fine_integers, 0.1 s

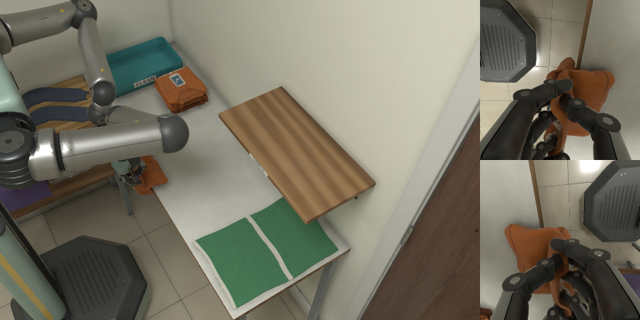R 357 -48 828, 13 6 -99, -99 0 -13, 1, tips 0 -4 143, 23 -3 144, 0 14 148, -23 2 146. L 357 55 824, 13 -6 -99, 99 2 13, 4, tips 0 7 143, 23 6 143, 0 -14 147, -23 -1 146. Base. Camera 152 -1052 2130, 33 53 -78, 85 -52 1
35656,-4805,82850,-21283,21212,-742,55,0,-429,14326,2303,-271,14388,0,1397,14805,-2303,246,14551,35719,5467,82383,21026,21443,777,373,0,747,14349,2303,633,14338,0,-1397,14743,-2303,-102,14595,0,0,0

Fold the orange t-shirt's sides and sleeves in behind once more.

35103,-4893,81887,-21198,21104,-957,0,0,471,13832,2303,-298,14373,0,275,14429,-2303,-113,14401,35158,5399,81422,20950,21366,918,0,0,-164,13887,2303,660,14321,0,-436,14387,-2303,325,14390,13,1,-2
